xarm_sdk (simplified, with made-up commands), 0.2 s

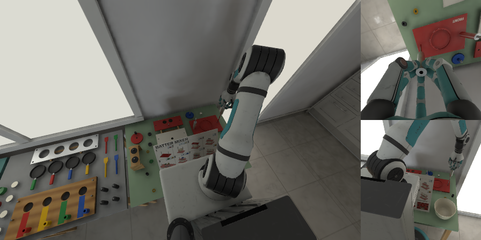R 523 -330 1042, 0 1 -100, 94 35 1, 18, tips 0 -17 146, 16 -5 147, 10 14 146, -10 14 146, -14 -4 147. Base. Camera 11 164 1794, 54 -16 -83, -28 -96 0
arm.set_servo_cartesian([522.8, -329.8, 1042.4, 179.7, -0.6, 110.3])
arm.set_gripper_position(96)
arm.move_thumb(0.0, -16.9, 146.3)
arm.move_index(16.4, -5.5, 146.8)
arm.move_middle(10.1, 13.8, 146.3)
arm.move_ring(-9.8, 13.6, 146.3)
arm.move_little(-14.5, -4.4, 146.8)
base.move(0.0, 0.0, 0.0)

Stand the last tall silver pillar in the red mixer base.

arm.set_servo_cartesian([522.9, -329.9, 1038.6, 179.7, -0.6, 110.3])
arm.set_gripper_position(16)
arm.move_thumb(0.0, -4.4, 139.5)
arm.move_index(-1.6, 2.0, 135.3)
arm.move_middle(-0.1, -2.8, 134.6)
arm.move_ring(0.7, -0.3, 136.3)
arm.move_little(3.6, 0.5, 135.8)
base.move(-0.1, 0.0, 0.0)
